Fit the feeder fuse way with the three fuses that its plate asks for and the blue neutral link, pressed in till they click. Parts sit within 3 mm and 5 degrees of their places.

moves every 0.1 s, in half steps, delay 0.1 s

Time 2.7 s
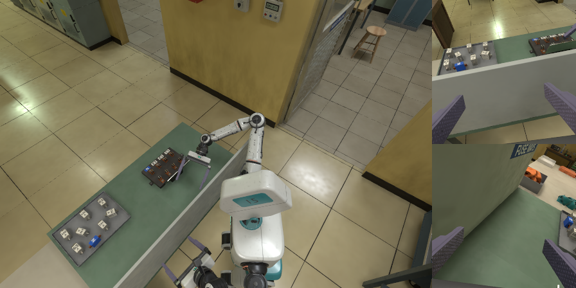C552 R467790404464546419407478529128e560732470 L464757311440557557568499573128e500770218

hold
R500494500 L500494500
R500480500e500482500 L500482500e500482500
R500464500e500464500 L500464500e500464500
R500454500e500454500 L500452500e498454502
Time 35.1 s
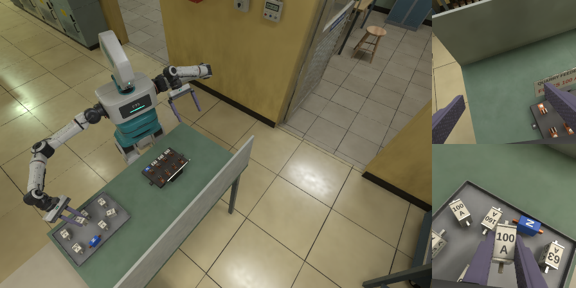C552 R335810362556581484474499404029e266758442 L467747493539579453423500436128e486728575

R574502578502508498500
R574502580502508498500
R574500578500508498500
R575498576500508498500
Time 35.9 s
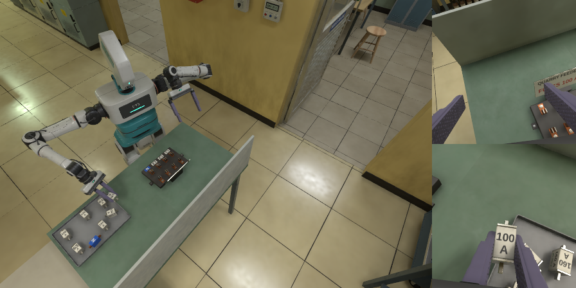C552 R365810394554581478463499407029e262747446 L467747493539579453423500436128e486728575

R573500576500508498500
R573500576500508498500
R575498575500508498500
R575498575502508500500
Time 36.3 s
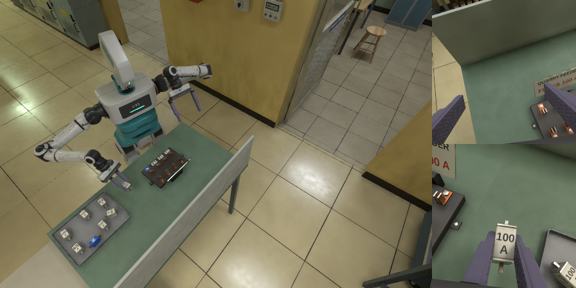C552 R380810411553581475457500410029e270766440 L467747493539579453423500436128e486728575

R573498576502508500500
R572500578500508500500
R572500578500508500500
R574498578500508500500
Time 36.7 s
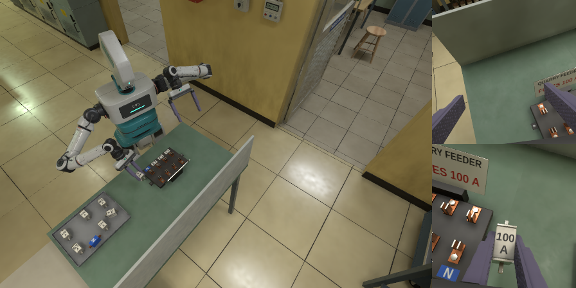C552 R396810428551581471452500412029e292785433 L467747493539579453423500436128e486728575

R574498578500508498500e631524489
R572500578500508498500e621490486
R572500578502508500500e621468486
R572498578502506500500e624456492
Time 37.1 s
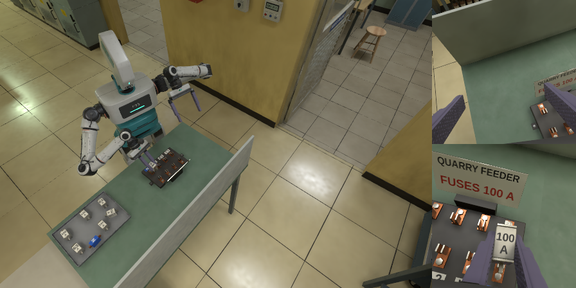C552 R414810447549581467445499416029e327788429 L467747493539579453423500436128e486727575

R572500578502506500500e619448500
R569500574502506498500e610440509
R563498569500506498500e601436515
R554502562500506498500e588442522
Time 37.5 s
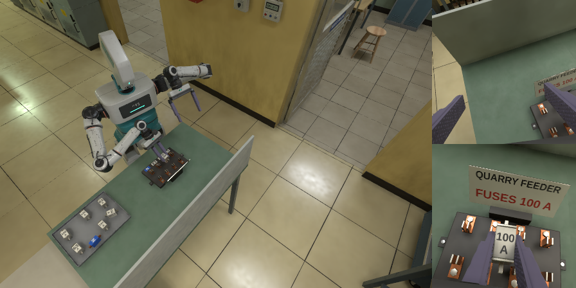C552 R429810463547581465441499419029e352776431 L467747493539579453423500436128e486728575

R547508553502504500500e572448524
R539516541502502500500e553460523
R532522534e540474521
R521520525e526482516
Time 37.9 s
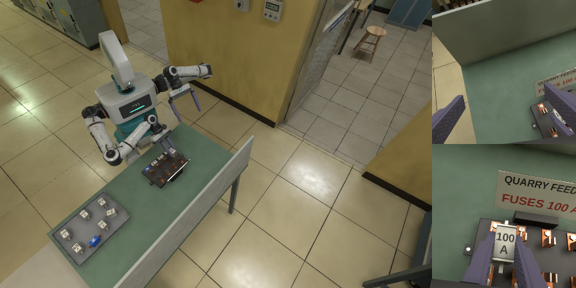C552 R438813473546581464439499421029e365767436 L467747493539579453423500436128e486728575

R512514514e517484510
R505506507
hold
R500498500500502500500
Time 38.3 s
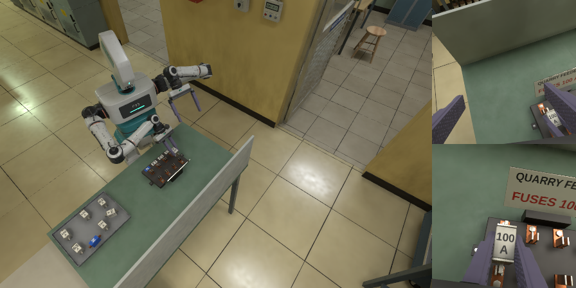C552 R440815475546581464439500421029e367765437 L467747493539579453423500436128e486728575

hold
R500500500
hold
R498508500
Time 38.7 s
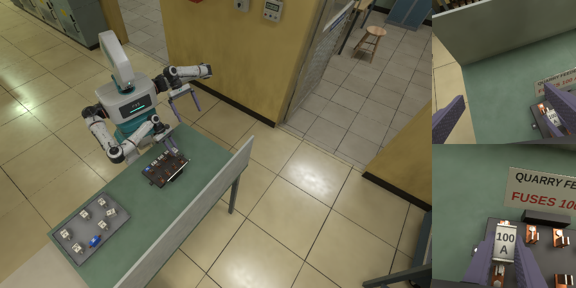C552 R440815475546581463438500421029e367765437 L467747493539579453423500436128e486728575

R498516500
R500526498
R500532498
R500534500
